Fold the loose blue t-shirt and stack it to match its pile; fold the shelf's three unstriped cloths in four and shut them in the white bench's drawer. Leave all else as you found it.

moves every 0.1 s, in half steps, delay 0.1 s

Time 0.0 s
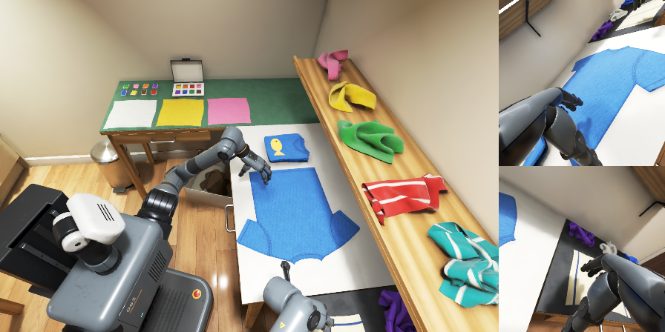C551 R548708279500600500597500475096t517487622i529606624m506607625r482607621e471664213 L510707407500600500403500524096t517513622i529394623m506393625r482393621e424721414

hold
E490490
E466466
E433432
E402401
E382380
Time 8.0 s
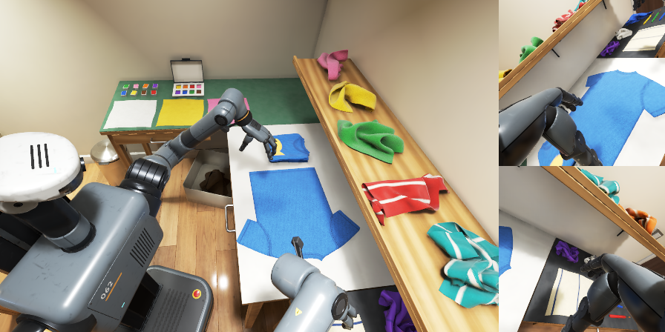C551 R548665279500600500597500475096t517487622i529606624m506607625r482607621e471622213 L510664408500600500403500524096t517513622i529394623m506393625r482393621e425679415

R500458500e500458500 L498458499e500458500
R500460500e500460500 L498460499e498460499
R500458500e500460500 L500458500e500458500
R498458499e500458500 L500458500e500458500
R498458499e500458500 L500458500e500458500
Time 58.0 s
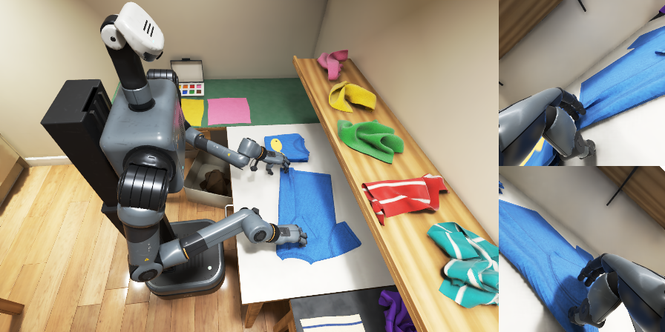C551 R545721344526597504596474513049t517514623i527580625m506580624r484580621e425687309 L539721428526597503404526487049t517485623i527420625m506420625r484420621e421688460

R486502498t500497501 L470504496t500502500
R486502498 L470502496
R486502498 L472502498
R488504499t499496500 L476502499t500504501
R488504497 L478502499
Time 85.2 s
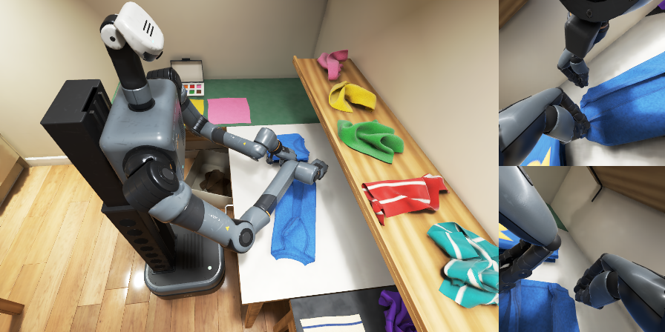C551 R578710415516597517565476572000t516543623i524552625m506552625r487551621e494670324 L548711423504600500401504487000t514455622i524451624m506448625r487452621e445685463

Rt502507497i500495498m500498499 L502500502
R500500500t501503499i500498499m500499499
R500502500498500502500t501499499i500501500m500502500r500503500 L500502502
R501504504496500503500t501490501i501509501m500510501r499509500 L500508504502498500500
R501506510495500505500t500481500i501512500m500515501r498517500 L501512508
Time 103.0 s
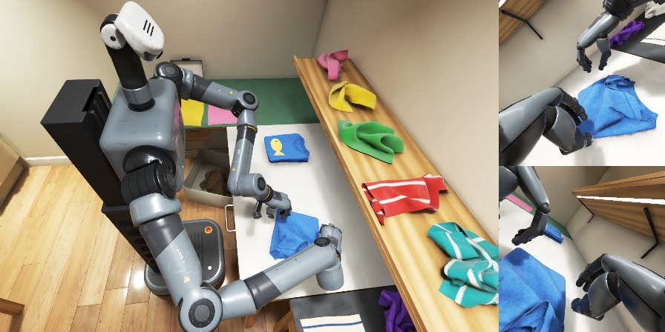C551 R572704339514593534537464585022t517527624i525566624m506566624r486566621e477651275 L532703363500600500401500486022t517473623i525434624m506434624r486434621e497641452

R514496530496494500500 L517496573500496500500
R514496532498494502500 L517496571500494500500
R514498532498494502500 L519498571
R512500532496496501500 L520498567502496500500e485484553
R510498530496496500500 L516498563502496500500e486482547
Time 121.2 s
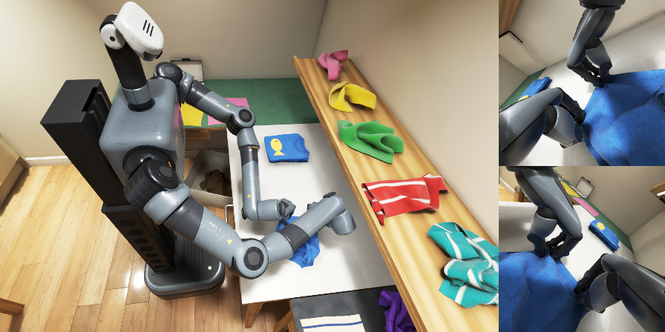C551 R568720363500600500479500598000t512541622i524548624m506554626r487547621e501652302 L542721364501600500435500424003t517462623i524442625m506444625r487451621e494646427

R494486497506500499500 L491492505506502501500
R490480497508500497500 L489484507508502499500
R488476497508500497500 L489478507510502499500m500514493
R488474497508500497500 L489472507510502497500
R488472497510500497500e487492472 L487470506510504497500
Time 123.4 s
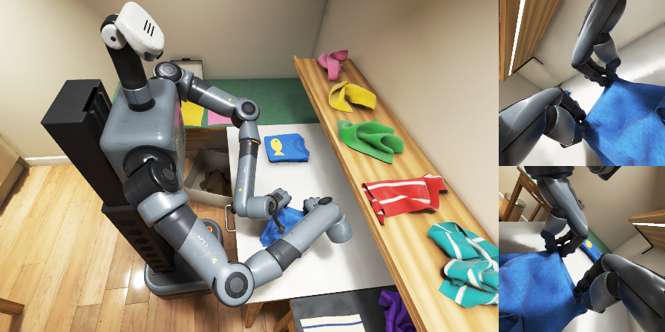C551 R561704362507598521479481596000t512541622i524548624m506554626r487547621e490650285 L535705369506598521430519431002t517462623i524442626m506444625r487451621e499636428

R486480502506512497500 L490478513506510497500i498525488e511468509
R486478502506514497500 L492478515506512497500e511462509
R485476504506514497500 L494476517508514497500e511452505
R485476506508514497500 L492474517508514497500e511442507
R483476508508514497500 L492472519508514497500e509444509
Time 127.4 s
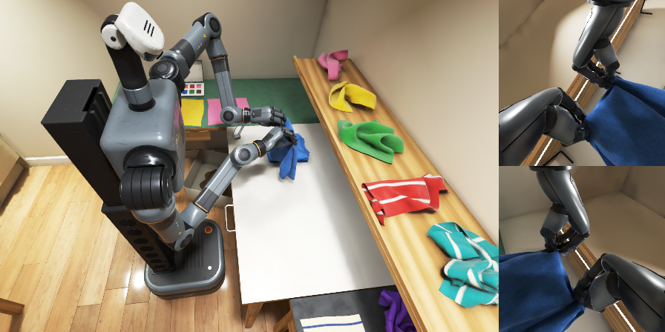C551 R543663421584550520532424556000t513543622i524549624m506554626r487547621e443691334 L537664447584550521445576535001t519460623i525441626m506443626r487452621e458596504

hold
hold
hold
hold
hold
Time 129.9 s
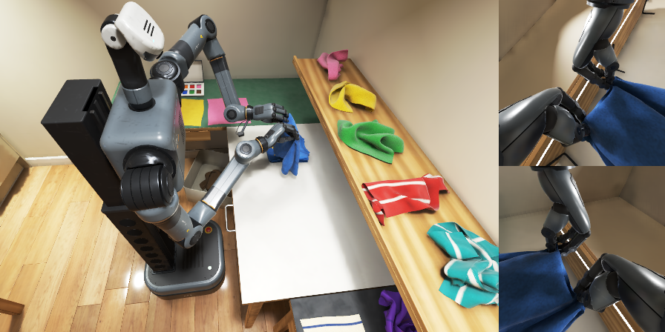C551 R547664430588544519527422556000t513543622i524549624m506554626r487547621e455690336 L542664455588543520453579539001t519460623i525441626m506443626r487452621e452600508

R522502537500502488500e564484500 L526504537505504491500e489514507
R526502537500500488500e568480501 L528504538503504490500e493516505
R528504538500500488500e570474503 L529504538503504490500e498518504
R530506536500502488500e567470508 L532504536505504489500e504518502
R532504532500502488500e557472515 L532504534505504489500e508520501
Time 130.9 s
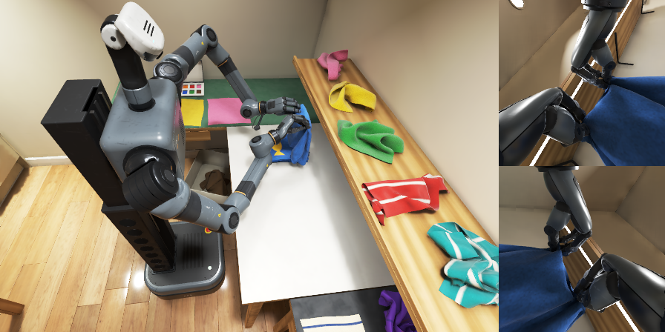C551 R564666448596524516511418556000t513543622i524549624m506554626r487547621e485676344 L560666474596524516471582549001t519460623i525441626m506443626r487452621e456610508

R537504523497502496500 L541504523502502498500
R540506521496500498500 L539504523504502497500
R540506521498500498500 L540504521504502497500
R538506519498500498500 L542504519504502499500
R538506517496500498500e531458528 L542504517504502499500e530510484
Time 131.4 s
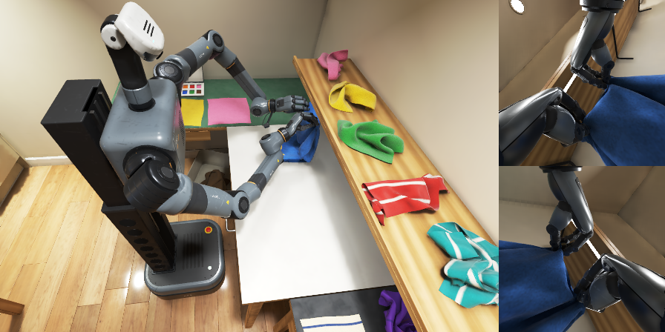C551 R575668455597521514509419558000t513543622i524549624m506554626r487547621e492667353 L571667480597521514475581552001t519460623i525441626m506443626r487452621e463613505

R536504515498500498500e533452528 L539504513e531510482
R537504513498500498500e524456531 L539502511502502496500
R533504510498500498500e516460532 L535504510
R531504510498500498500e512462536 L531504510502500498500
R527504509e503468537 L527504507504500499500
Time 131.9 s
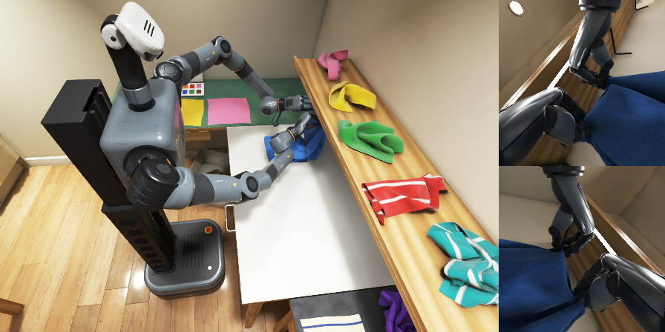C551 R585669458597518514506420559000t513543622i524549624m506554626r487547621e498655362 L582669484597518513478581555001t519459623i525441626m506443626r487452621e470617500

R524504505498502500500e498474534 L523502507
R514500502 L514500504
hold
R498500498500500500500
hold
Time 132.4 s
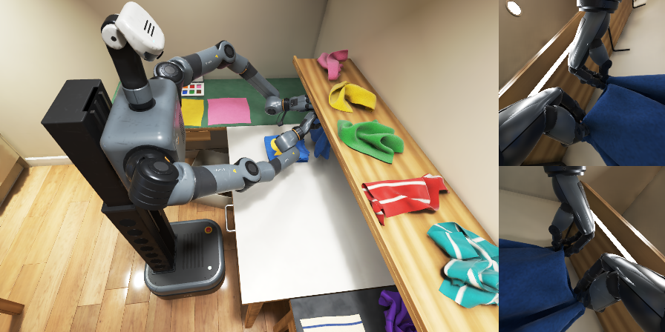C551 R590669459598517513506420560000t513543622i524549624m506554626r487547621e497651367 L586669485598518513478580556001t519459623i525441626m506443626r487452621e473619499

R500500500
hold
hold
hold
L500498498
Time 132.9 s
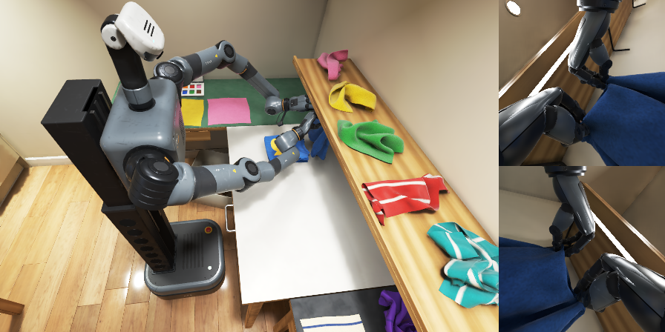C551 R590669459598517513506420560000t513543622i524549624m506554626r487547621e497651367 L586669485598518513478580556001t519459623i525441626m506443626r487452621e473618499

hold
hold
L500498498
hold
hold
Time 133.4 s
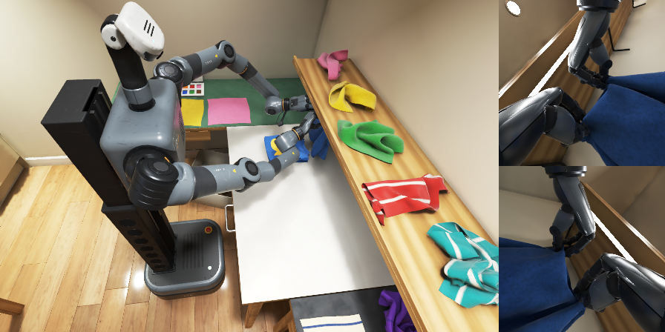C551 R590669459598517513506420560000t513543622i524549624m506554626r487547621e497651367 L586669485598518513478580556001t519459623i525441626m506443626r487452621e473618499

hold
hold
hold
hold
hold
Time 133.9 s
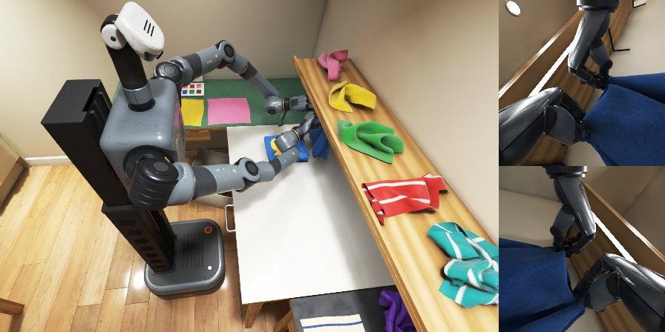C551 R590669459598517513506420560000t513543622i524549624m506554626r487547621e497651367 L586669485598518513478580556001t519459623i525441626m506443626r487452621e473618499

hold
hold
hold
hold
hold
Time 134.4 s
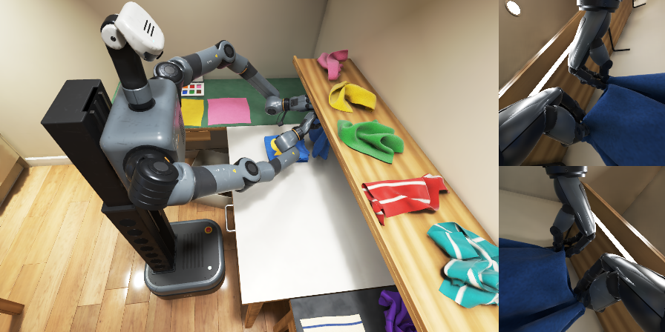C551 R590669459598517513506420560000t513543622i524549624m506554626r487547621e497651367 L586669485598518513478580556001t519459623i525441626m506443626r487452621e473618499

hold
hold
hold
hold
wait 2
R494504499500500502500 L494506499500502502500
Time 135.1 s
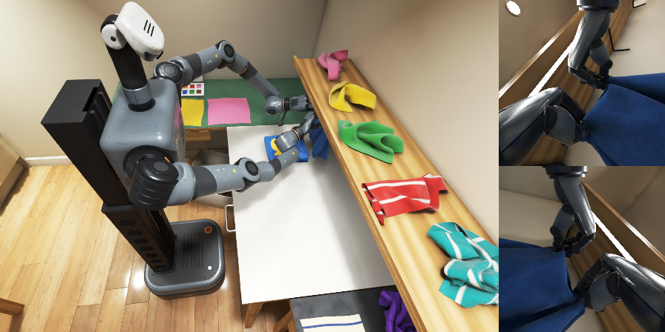C551 R590669459598517513506420560000t513543622i524549624m506554626r487547621e497651367 L586669485598518513478580556001t519460623i525441626m506443626r487452621e473618499

R488510499500500504500 L488512499500502504500
R486514498501500506500 L484516500500500504500
R482514500501500506500e501508488 L484516500499500506500
R480516499499500506500e504508486 L482518500497500506500
R480518499499500506500e504508486 L480518499497500506500
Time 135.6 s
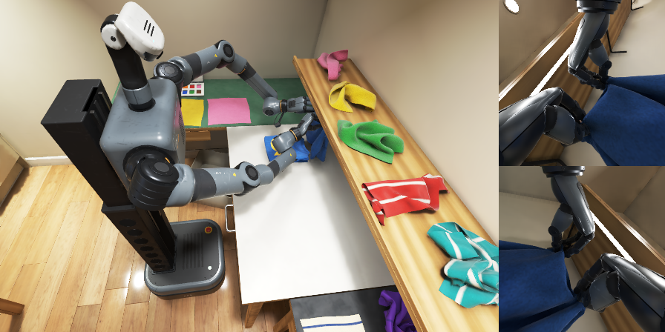C551 R586673459597522513510421560000t513543622i524549624m506554626r487547621e498654363 L583673485597522512475579555001t519460623i525441626m506443626r487452621e471618500

R478520497501502508500e502510486 L478520499499500508500
R476518499501502510500e502510484 L476520497497500510500
R474518499501500510500e502508482 L472520498497498510500
R472520498501500510500e502508482 L470520498497498510500
R470520496500502512500e498514484 L470520496497500512500
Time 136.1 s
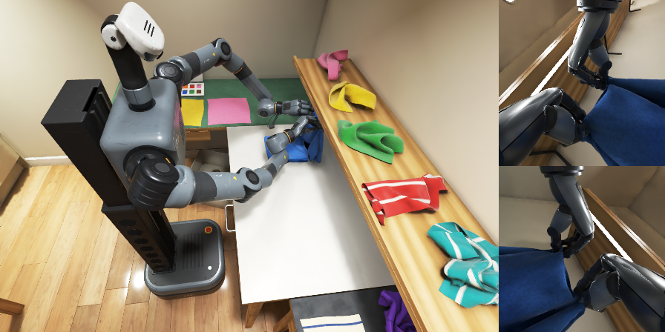C551 R580679459594530513517422560000t513543622i524549624m506554626r487547621e498656359 L576679484595530513468579553001t519460623i525441626m506443626r487452621e467617502

R468520496500502512500e494518483 L470520496497500512500
R468520496502502512500 L468520496497500512500
R468522496502502512500 L466524498497500512500
R468526496500500514500 L468524496496500514500
R468526496500500514500 L468526496496498516500
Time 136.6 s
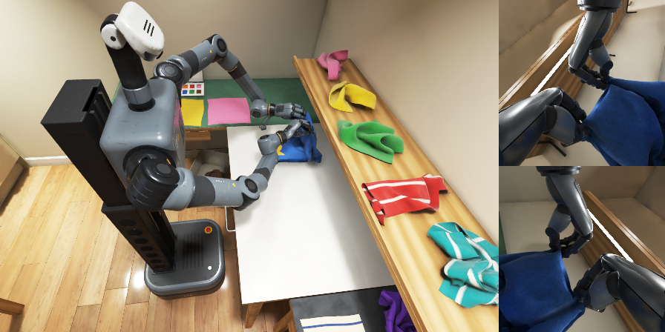C551 R571685458590542512528424559000t513543622i524549624m506554626r487547621e496662354 L567686484591541512459576550001t519460623i525441626m506443626r487452621e462615505

R468526496502502516500 L466526496496498518500e474500513
R468526496502502516500 L466528496496498518500
R466526498500502516500 L466526496494498515500
R468528496500502518500 L468528496494500515500
R468528496500502518500 L468528496496500518500
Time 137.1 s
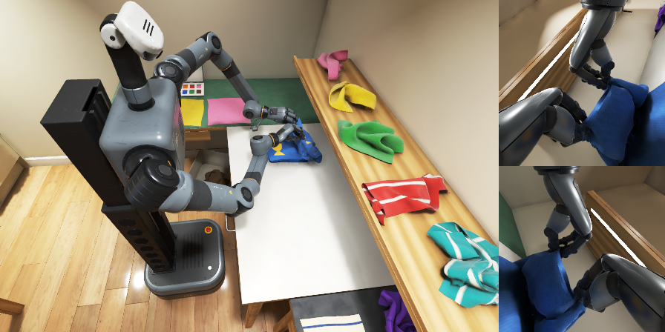C551 R561694457583555511540429558000t513543622i524549624m506554626r487547621e491668351 L558694482583555511447571545001t518460623i525441626m506443626r487452621e457614507

R468528494500502516500 L468526494496498518500
R468524496500502516500 L468524496496498516500
R470524496500502518500 L470524496496498516500
R472522497500502518500 L472524497496500518500e479502507
R472522497500502518500 L472522497496500520500e481498506
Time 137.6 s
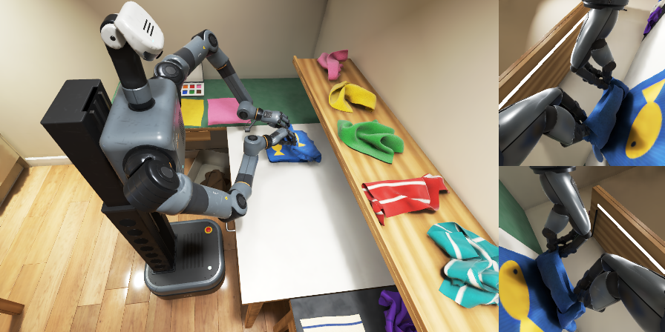C551 R553701456572569509552437558000t513544622i524549624m506554626r487547621e486673349 L549701481573568509435564542001t518460623i524442626m506443626r487452621e452613509

R474520497500502518500 L472520497498498520500e485492504
R474518497500502516500 L474518495498498518500
R476518497498500516500 L474518497496498516500
R478518497498500516500 L478518497496500516500
R480516498500502514500 L478516497498500516500
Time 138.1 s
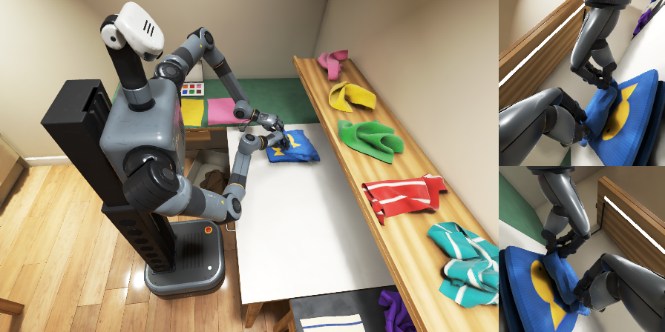C551 R545707455560579508562447558000t513544622i524549624m506554626r487547621e483676349 L542707480561579508425554539001t518460623i524442626m506443626r487452621e449611510

R480516498500502514500e494504499 L478516497498498516500
R480514498498502514500 L480516498498498514500
R484512498499500512500 L482514498499500512500
R486512498499500512500 L482516498497500512500
R488508499499502510500 L484516498499500512500m500515493
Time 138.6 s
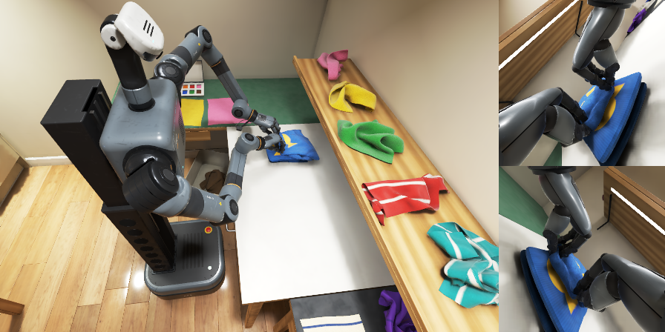C551 R540712454550586506569456557000t513544622i524549624m506554626r487547621e481677349 L537710479551586506419545537001t518460623i525441626m506443626r487452621e447610510

R492504499 L486516500
hold
R500502500
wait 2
R498500502 L492512499
R494498501
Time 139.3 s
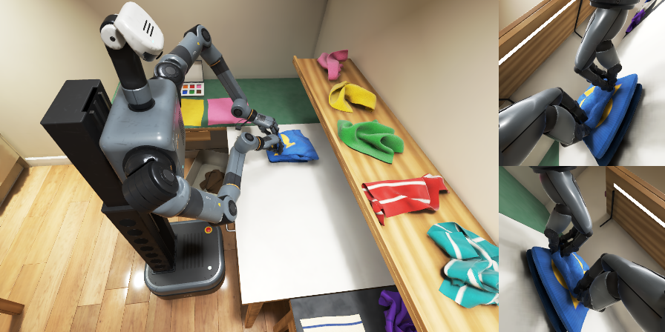C551 R538712453547588506571458557000t513544622i524549624m506555626r487547621e480678349 L536711479549587506418544536001t518460623i525441626m506443626r487452621e447609510

R490496501 L492508501
R488494500 L490506501
R486492502 L490504499
R486492500 L492502499500500504500
R488494500 L494502501
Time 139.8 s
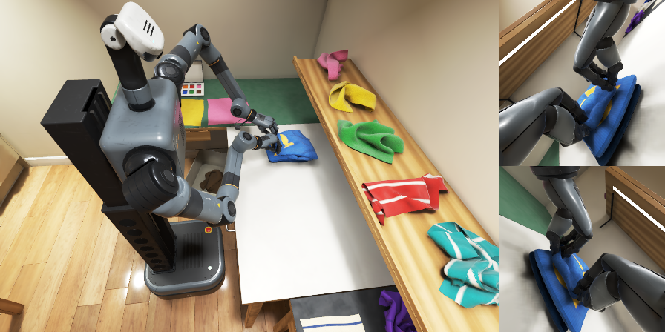C551 R535711454547588506571459557000t513544622i524549624m506554626r487547621e479678348 L535710479548588506417543536001t518460623i525441626m506443626r487452621e445608511

R490496501 L496500501
R494496501 L496502500
hold
R500500500
hold
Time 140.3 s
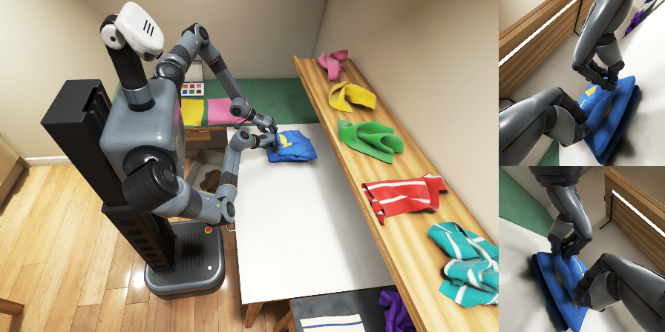C551 R533710454547588506571459557000t513544622i524549624m506554626r487547621e478679348 L534710479547588506417542536001t518460623i525441626m506443626r487452621e445608511

hold
R496496498 L498498500
R494492497 L494492497
R492492497 L493490495
R492492497 L493490495
R491494495 L491492495
R489498493 L487498494
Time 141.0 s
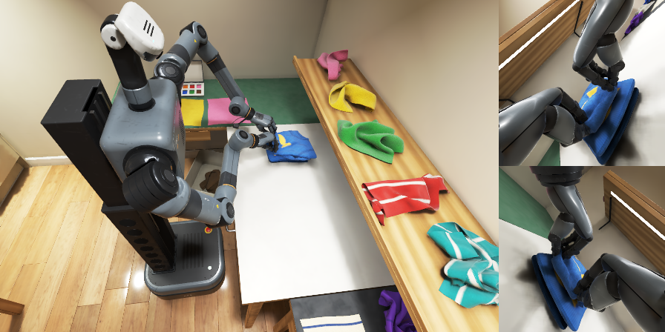C551 R532708453547588506571459557000t513544622i524549624m506554626r487547621e478679347 L532708478547588506417542536001t518460623i524442626m506443626r487452621e442606511

R487500492 L485500494
R487500494 L485500494
R487502494 L485502494
R489502495 L485502494
R490502497 L486502496
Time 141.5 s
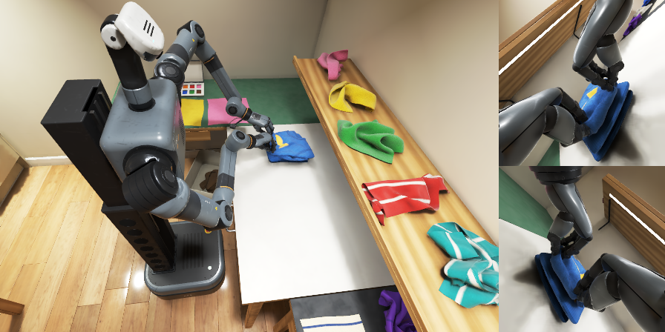C551 R528709451547588506571459557000t513544622i524549624m506554626r487547621e476681345 L528708477547588506417542536001t518460623i524442626m506443626r487452621e440606511

R490502497 L486504496
R494502497
hold
hold
R504490500 L502490500
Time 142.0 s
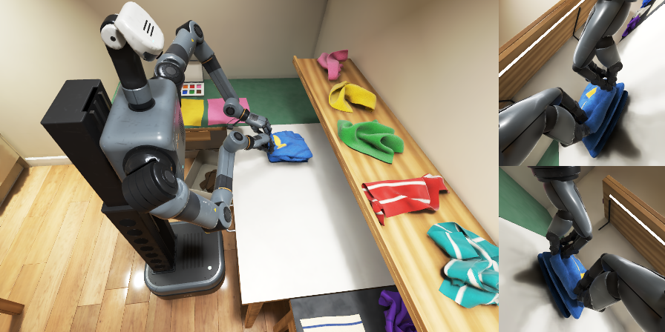C551 R527709451547588506571459557000t513544622i524549624m506554626r487547621e475681345 L526708476547588506417542536001t518460623i524442626m506443626r487452621e439606511

R510478501e512494500 L504480499
R512468500502500500500 L508472499
R516464498 L510468497
R518458498 L510464497
R516456498500500502500 L511462495
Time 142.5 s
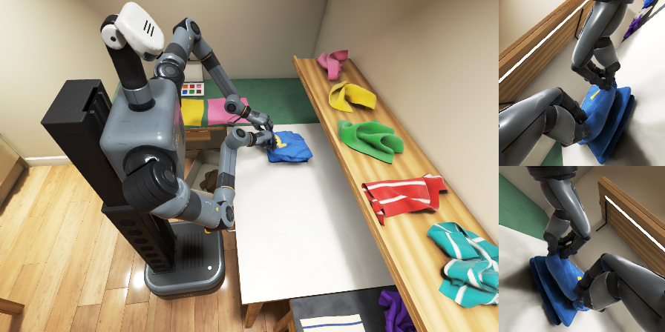C551 R530702451547588506571458557000t513544622i524549624m506554626r487547621e478680345 L528702476547588506417542536001t518460623i524442626m506443626r487452621e435603511

R516454498 L513462496
R517454496 L513460496
R515452494502500498500 L513460494
R515452494e518488498 L513460492500500498500
R515452492500500496500 L514460488500500496500
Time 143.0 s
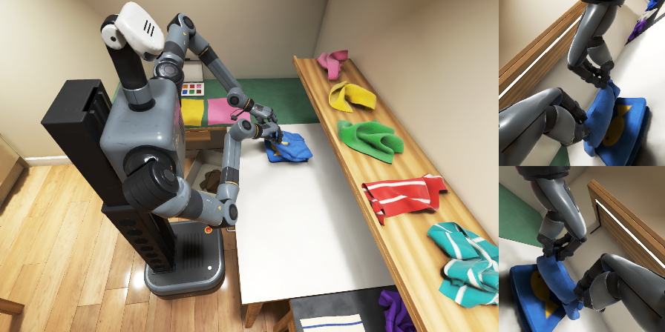C551 R535689450547588507571458557000t513544622i524549624m506554626r487547621e482677346 L531691475547588506417542536001t518460623i524442626m506443626r487452621e430600511

R513456490 L513464490
R512458487500500498500 L511466489500500498500
R509462489500500498500e523486493 L510470487
R507468491e533478490 L509474489500500498500
R505472493500500498500e525482491 L507478491
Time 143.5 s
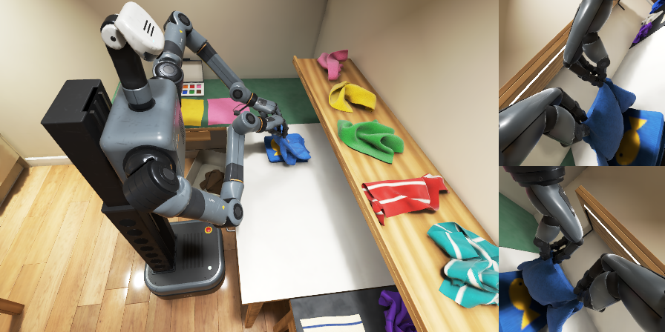C551 R538677447549587507570456557000t513544622i524549624m506554626r487547621e488673344 L535682472549587506418543537001t518460623i524442626m506443626r487452621e428598511

R503484494 L505488495500500498500
hold
hold
hold
hold
hold
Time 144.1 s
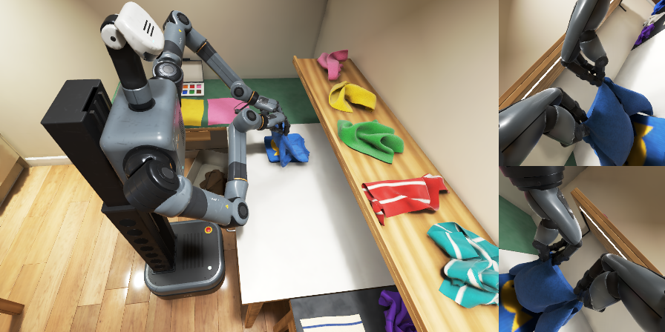C551 R539674446549587507569456557000t513544622i524549624m506554626r487547621e489672344 L536680471550587507418544537001t518460623i524442626m506443626r487452621e428598510

L500500500
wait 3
R500492500e500494500 L500494500e500492500
R500480500e500480500 L498480500e500478500
R500466498e500466500 L500464500e500464500
R498454498e500458500 L498456500e498458500
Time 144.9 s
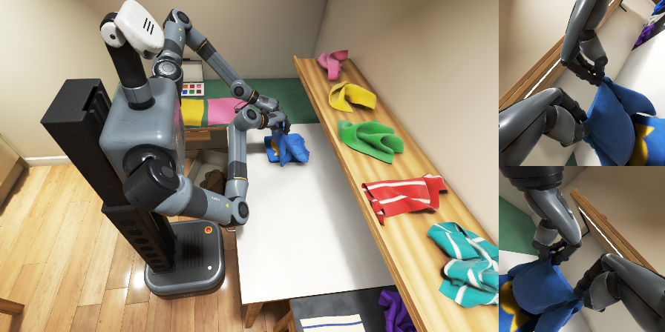C551 R539671447549587507569456557000t513544622i524549624m506554626r487547621e489668344 L536676471550587507418544537001t518460623i524442626m506443626r487452621e428594510

R498446498e501456504 L500446498e494456499
R500450500e501458504 L500450500e494458499
R500460500e500460502 L500460500e498460500
R500462500e500460500 L500464500e502460500
R500460500e500460500 L500460498e500460500
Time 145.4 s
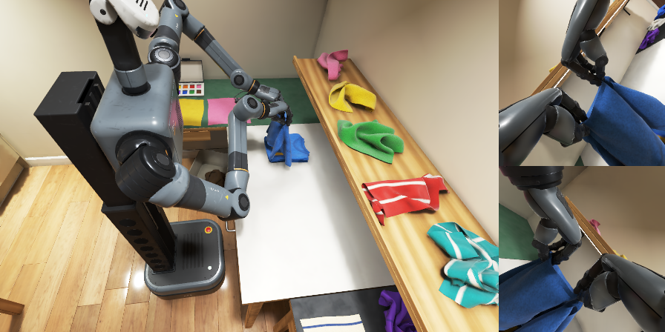C551 R539658446549587507569456557000t513544622i524549624m506554626r487547621e489657344 L536664471550587507418544537001t518460623i524442626m506443626r487452621e427582510

R500460500e500460500 L500460498e500460500
R500458500e500460500 L498458500e500460500
R500460500e500460500 L500460500e500460500
R500462500e500462500 L500464500e502462500
R500472498e498464498 L500472500e506464501
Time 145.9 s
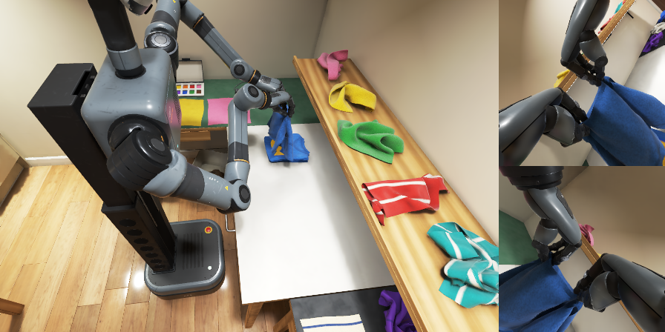C551 R539647446549587507569456557000t513544622i524549624m506554626r487547621e490646345 L536653471550587507418544537001t518460623i524442626m506443626r487452621e427571510

R500484498e497474496 L500484500e508474501
Re498490498
R500500500
L500498500
hold
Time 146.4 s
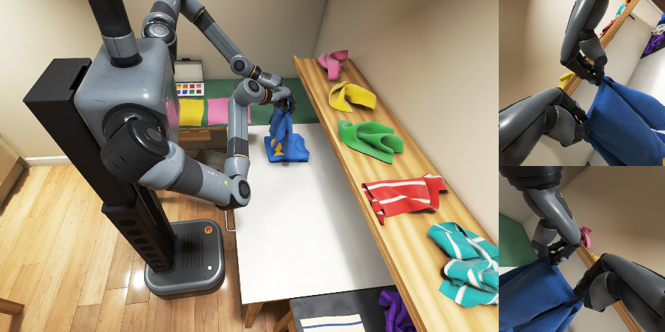C551 R539645446549587507569456557000t513544622i524549624m506554626r487547621e489642344 L536650471549587507418544537001t518460623i524442626m506443626r487452621e428568510

hold
hold
hold
hold
hold
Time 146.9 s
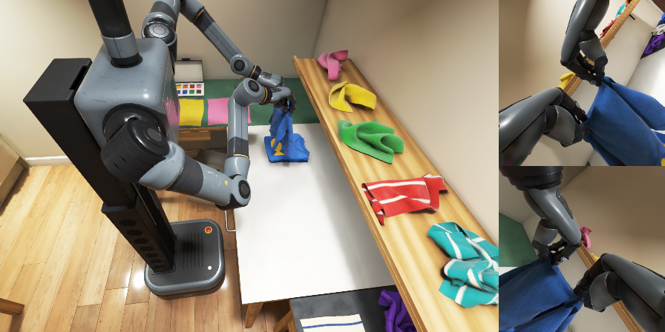C551 R539644446549587507569456557000t513544622i524549624m506554626r487547621e489642344 L536650471550587507418544537001t518460623i524442626m506443626r487452621e428568510

hold
hold
hold
hold
hold
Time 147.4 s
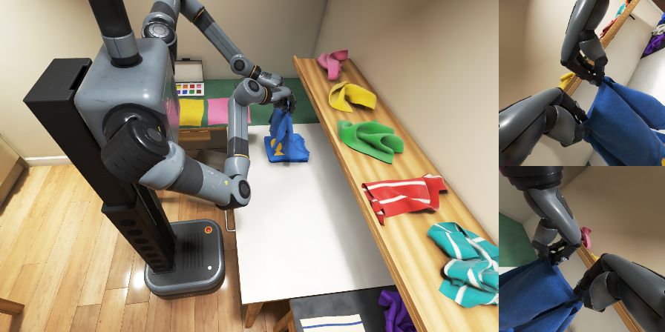C551 R539644446549587507569456557000t513544622i524549624m506554626r487547621e489642344 L536650471550587507418544537001t518460623i524442626m506443626r487452621e428568510

hold
hold
hold
hold
hold
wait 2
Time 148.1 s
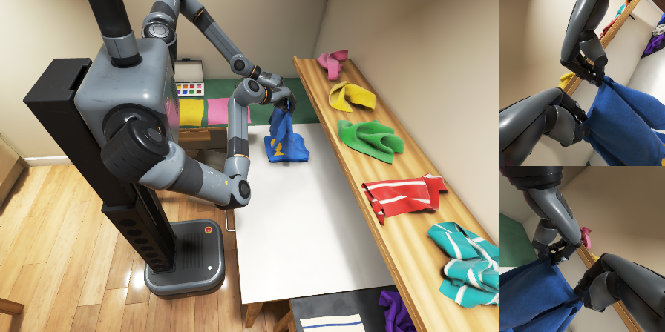C551 R539644446549587507569456557000t513544622i524549624m506554626r487547621e489642344 L536650471550587507418544537001t518460623i524442626m506443626r487452621e428568510

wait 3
B498500500
B488500500
B472500500
B459500500
B455500501
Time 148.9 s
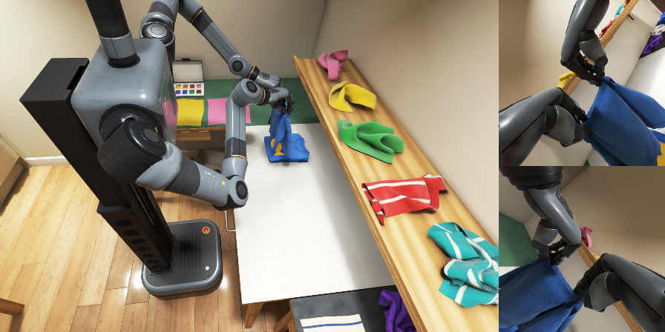C551 R533646446548587507570457557000t513544622i524549624m506554626r487547621e478642343 L530651470549587506418543537001t518460623i524442626m506443626r487452621e417568509

B461500501
B474500501
hold
hold
hold
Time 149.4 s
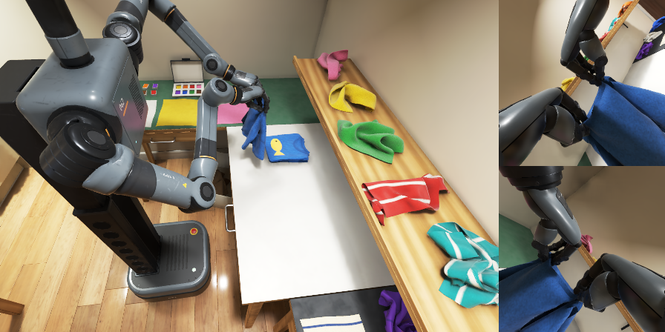C551 R515644444550586507569455557000t513544622i524549624m506554626r487547621e467642341 L512649468550586507418545536001t518460623i524442626m506443626r487452621e405568507

hold
hold
hold
hold
hold
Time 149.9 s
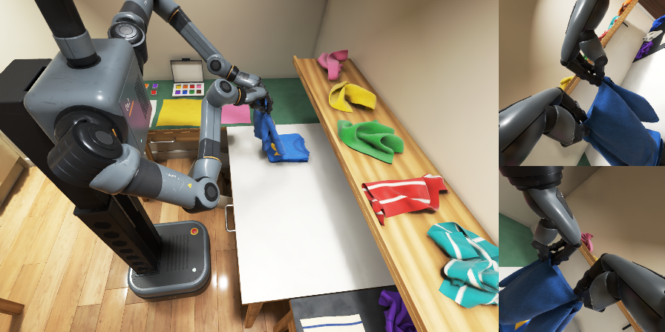C551 R516644443550587507569456557000t513544622i524549624m506554626r487547621e467642341 L512649468550586507418544536001t518460623i524442626m506443626r487452621e406568507

hold
hold
hold
hold
hold
